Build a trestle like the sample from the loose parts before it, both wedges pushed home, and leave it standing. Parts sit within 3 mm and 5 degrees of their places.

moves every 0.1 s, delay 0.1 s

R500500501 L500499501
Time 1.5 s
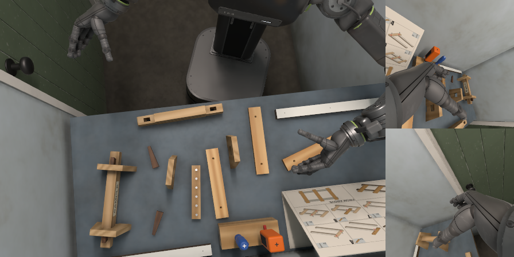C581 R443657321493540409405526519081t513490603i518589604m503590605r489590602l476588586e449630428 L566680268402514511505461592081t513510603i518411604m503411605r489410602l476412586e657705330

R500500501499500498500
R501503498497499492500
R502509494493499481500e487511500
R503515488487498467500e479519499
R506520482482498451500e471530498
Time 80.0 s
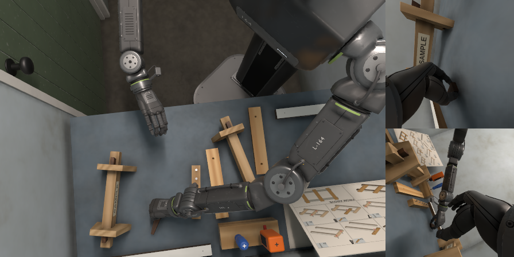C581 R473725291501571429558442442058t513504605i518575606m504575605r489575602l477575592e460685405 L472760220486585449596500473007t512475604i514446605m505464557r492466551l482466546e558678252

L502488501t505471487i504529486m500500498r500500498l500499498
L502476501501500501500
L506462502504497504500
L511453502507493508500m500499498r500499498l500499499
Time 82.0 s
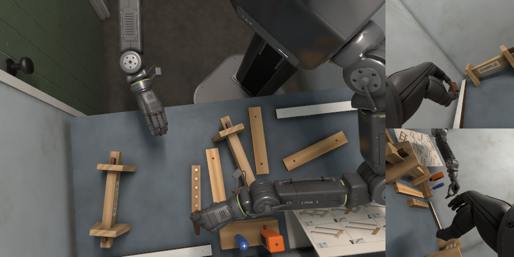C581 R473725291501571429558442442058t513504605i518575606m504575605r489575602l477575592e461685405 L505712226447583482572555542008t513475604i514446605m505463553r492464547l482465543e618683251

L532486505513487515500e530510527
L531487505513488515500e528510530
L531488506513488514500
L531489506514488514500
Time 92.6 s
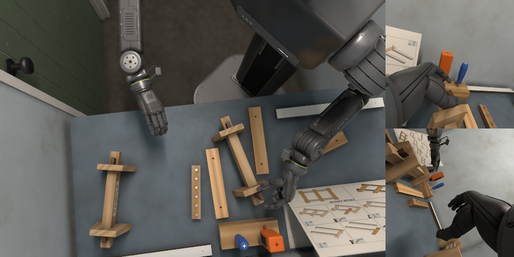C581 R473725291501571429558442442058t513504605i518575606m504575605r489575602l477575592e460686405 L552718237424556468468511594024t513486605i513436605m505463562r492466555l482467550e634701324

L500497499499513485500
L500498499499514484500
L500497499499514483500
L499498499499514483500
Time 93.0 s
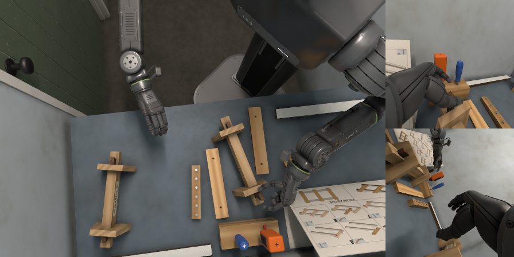C581 R473725291501571429558442442058t513504605i518575606m504575605r489575602l477575592e461685405 L552717237431569477484516597024t513486605i513436605m505463562r492466555l482467550e643696310

L499497499498514484500
L499497500498514484500
L499497500499514484500
L499498500499513484500
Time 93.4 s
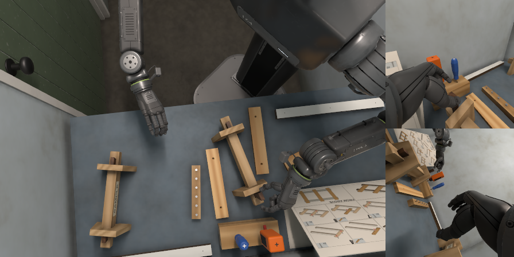C581 R473725291501571429558442442058t513504605i518575606m504575605r489575602l477575592e461686405 L552717237442581487504519598024t513486605i513436605m505463562r492466555l482467550e648689295

L499498500499513484500
L498498500499514484500
L498497500499514484500e499472456
L498498500499514484500
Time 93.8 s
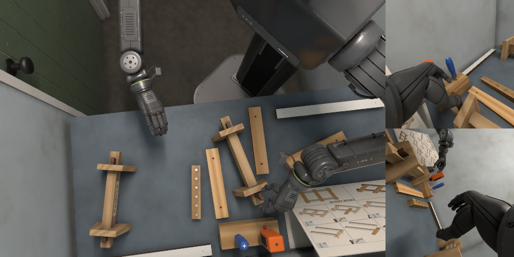C581 R473725291501571429558442442058t513504605i518575606m504575605r489575602l477575592e461685405 L552717237457590494523518596024t513486605i513436605m505463562r492466555l482467550e650681281

L499498500499514484500
L498498500499514484500
L498498501499514484500
L498498501499513484500
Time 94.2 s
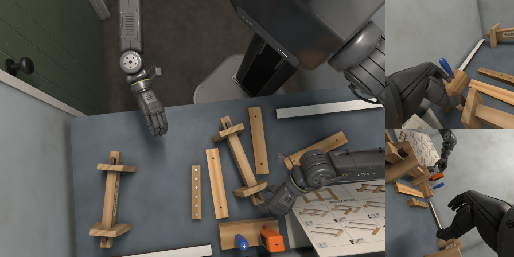C581 R473725291501571429558442442058t513504605i518575606m504575605r489575602l477575592e460686405 L551717237476597499543512589024t513486605i513436605m505463562r492466555l482467550e647670265

L497499498499512486500
L492502491499508490500
L490505487
L491506490500501499500
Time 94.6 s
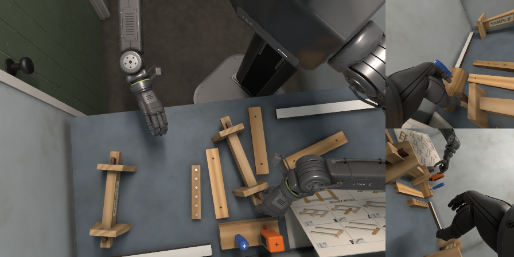C581 R473725291501571429558442442058t513504605i518575606m504575605r489575602l477575592e460686405 L550717235491600499555505583024t513486605i513436605m505463562r492466555l482467550e642670259

L495507495
L499507500
L500508501
L501511501
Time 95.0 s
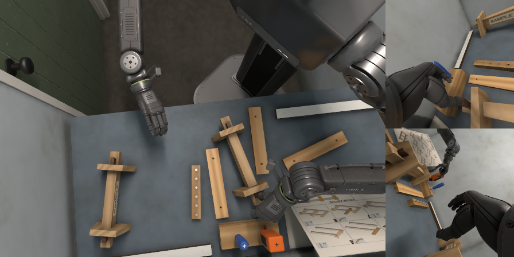C581 R473725291501571429558442442058t513504605i518575606m504575605r489575602l477575592e460686405 L548719233492600500556505583023t513485604i513436605m505463562r492466555l482467550e641672259

L500514501
L500514501
L500513501t501502500
hold
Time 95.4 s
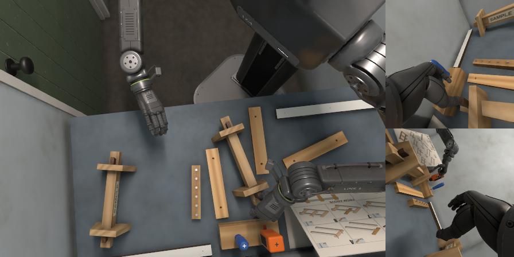C581 R473725291501571429558442442058t513504605i518575606m504575605r489575602l477575592e460686405 L548722233492600500556504583022t512485604i513436605m505463562r492466555l482467550e640674260

L501506502t501503501
hold
hold
hold
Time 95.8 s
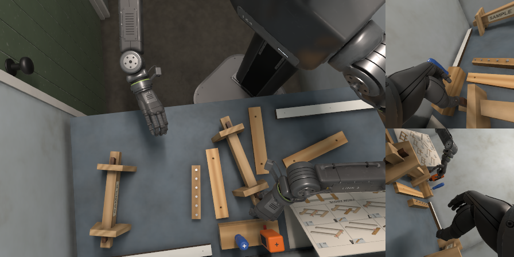C581 R473725291501571429558442442058t513504605i518575606m504575605r489575602l477575592e460686405 L548724233492600500556504583023t512485604i513436605m505463562r492466555l482467550e640675260

L501498500t502504500
L501494500
L500495501
L499498504t500500501
L499504505t499498500
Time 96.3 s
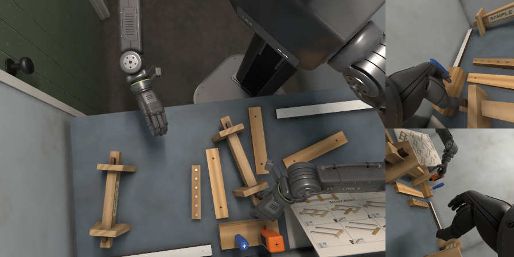C581 R473725291501571429558442442058t513504605i518575606m504575605r489575602l477575592e460686405 L548723233492600500556505583026t513488604i513436605m505463562r492466555l482467550e640674260

L500508504
L500511503
L500513502
L500515502
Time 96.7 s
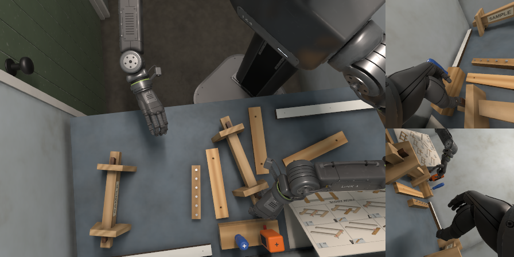C581 R473725291501571429558442442058t513504605i518575606m504575605r489575602l477575592e460686405 L548724234492600500556505583024t512486604i513436605m505463562r492466555l482467550e640675261

L500515501
L501512502
hold
Lt501501501
